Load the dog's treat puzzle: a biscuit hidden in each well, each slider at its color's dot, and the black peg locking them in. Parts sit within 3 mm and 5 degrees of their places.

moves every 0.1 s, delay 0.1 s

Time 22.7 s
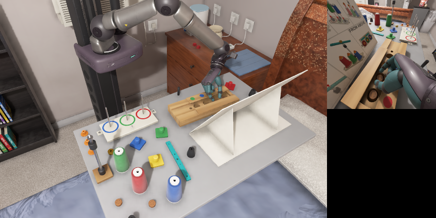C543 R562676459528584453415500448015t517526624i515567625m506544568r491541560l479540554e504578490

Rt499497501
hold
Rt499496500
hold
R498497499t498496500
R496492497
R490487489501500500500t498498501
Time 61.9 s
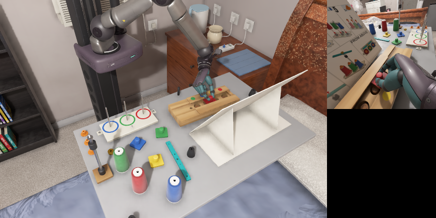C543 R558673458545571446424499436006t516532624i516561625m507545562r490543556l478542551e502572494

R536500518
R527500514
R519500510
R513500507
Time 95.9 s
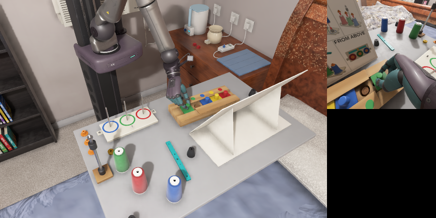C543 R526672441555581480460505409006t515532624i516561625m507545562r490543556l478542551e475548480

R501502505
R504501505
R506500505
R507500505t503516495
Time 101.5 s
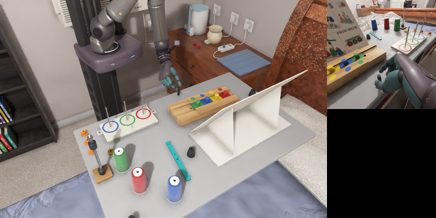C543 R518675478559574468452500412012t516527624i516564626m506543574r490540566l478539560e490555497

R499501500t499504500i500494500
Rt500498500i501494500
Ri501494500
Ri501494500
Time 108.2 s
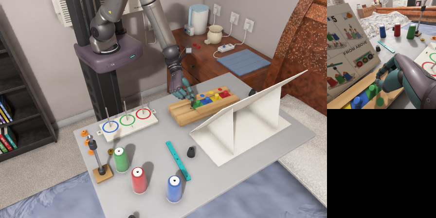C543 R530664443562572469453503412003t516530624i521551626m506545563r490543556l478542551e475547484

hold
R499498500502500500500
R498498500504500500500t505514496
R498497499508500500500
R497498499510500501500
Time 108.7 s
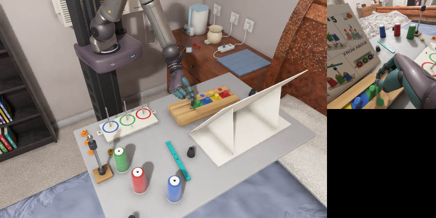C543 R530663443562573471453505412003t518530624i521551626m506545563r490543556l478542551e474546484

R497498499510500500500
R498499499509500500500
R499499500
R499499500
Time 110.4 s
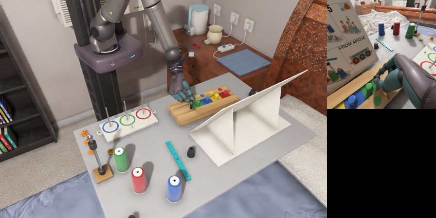C543 R529669443557577471452502412003t519530624i521551626m506545563r490543556l478542551e479550483

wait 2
R499497500
R499494500
R499490500
R498488500
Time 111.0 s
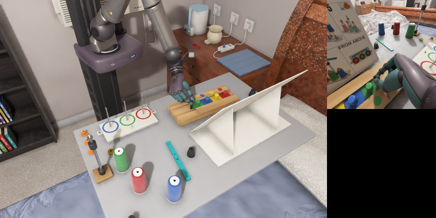C543 R529669443557577471452502412003t519530624i521551626m506545563r490543556l478542551e478549484

R498488500
R498489500
R499492500
hold
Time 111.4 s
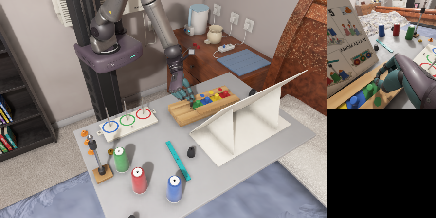C543 R529665443557577471452502412003t519530624i521551626m506545563r490543556l478542551e475546485

hold
hold
R499502500
R498505500
R499507500
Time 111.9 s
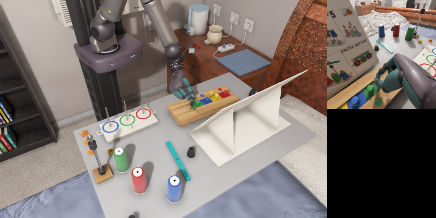C543 R529665443557577471452502412003t519530624i521551626m506545563r490543556l478542551e476547485

R499508500
R499508501
R499508501
R499507501
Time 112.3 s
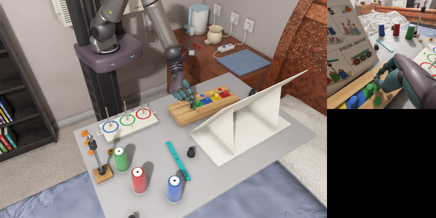C543 R529668443557577471452502412003t519530624i521551626m506545563r490543556l478542551e478549484

R499505500
R499503500
hold
hold
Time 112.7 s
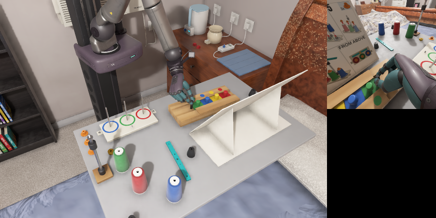C543 R529669443557577471452502412003t519530624i521551626m506545563r490543556l478542551e479550483

hold
R499502500
R499505500
R499508500
R498508500t501511497i498488495
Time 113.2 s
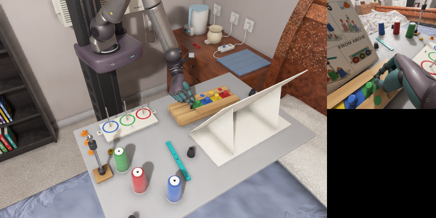C543 R530670443557577471452502412003t519530624i521551626m506545563r490543556l478542551e480551483

R498506500t500504499i499496499
Rt500499500i501501500
Rt500497500i502502500
Rt500496500i501506501
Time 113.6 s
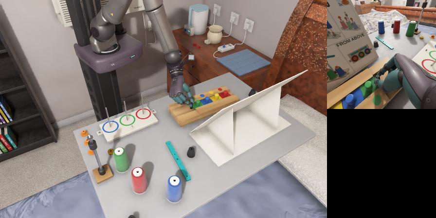C543 R529672443557577471452502412006t519527624i520551626m506545563r490543556l478542551e481552482

Rt498496500i499518501m500499505r500498504l501498502
Rt497496500i497522500m500499506l500499503
Rt497500500i496511499m500500506r500498507l501498505
Rt498505500i497500498m500500506r500500504l500499503
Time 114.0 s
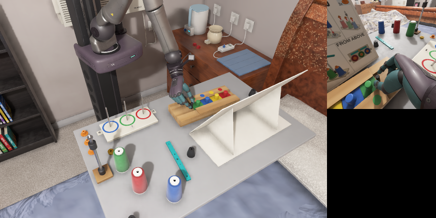C543 R529673443557577471452502412018t517523624i518568626m506544567r490541559l478541554e481552482

Rt499507500i498495499m500500505r500500502
Rm500500502r500500502l500500502
Rm500500502
Ri500499500m500500502r500500502
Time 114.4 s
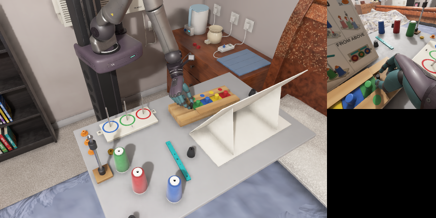C543 R529672443557577471452502412010t515529624i515565625m506544572r490541563l478539557e481552482

Rr500500502l501500502
hold
hold
R499495500r500499501
R499489500
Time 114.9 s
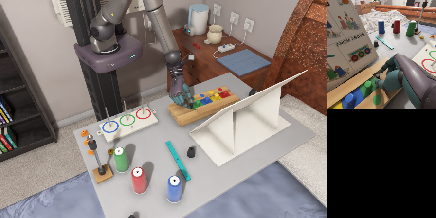C543 R529672443557577471452502412009t515530624i515564625m506544574r490541566l479539559e481552482

R498480501
R496472502t500493500i500506500
R490466504t500490500i500509500
R484464507
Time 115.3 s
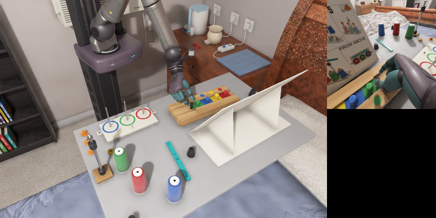C543 R529665444557577471452502412017t515524624i516569625m506544574r490540566l479539559e475546485

R477465510
R475469512
R478476511
R483483508
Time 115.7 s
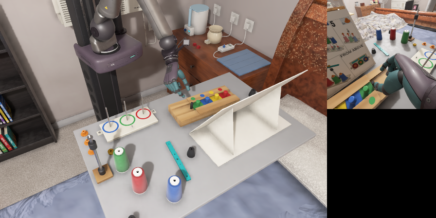C543 R522655447557577471452502412024t515520624i515573625m506544574r490540566l479539559e465538491

R490491504501500501500
hold
hold
R498499500500500500500
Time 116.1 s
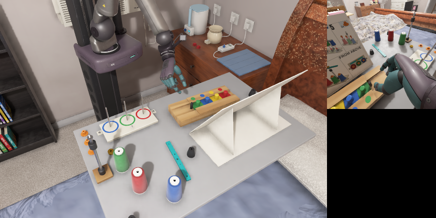C543 R520653448556578471452502412024t515520624i515573625m506544574r490540566l479539559e462536492

hold
hold
hold
hold
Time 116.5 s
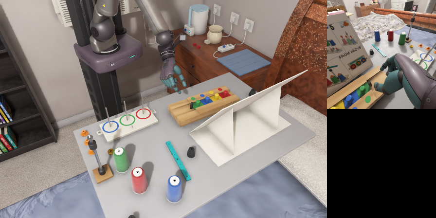C543 R519652448556578471452502412024t515520624i515573625m506544574r490540566l479539559e462536493

hold
hold
hold
hold
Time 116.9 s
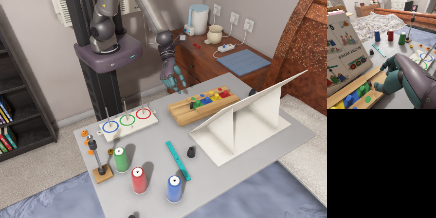C543 R519652448556578471452502412024t515520624i515573625m506544574r490540566l479539559e462536493

hold
hold
hold
hold
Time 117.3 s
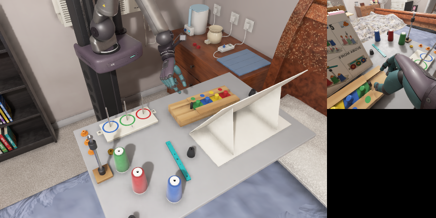C543 R519652448556578471452502412024t515520624i515573625m506544574r490540566l479539559e462536493

done
